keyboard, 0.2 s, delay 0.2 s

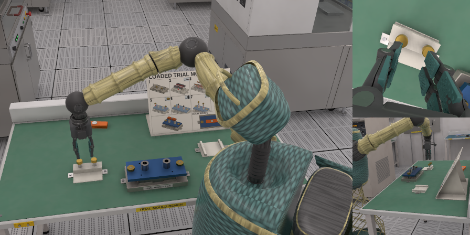R -349 1007 1232, 1 100 -2, 96 -1 29, 40. Base. Camera 1122, 2 56 83, 100 -3 0

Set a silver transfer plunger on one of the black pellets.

> a3 f8 w1 e1
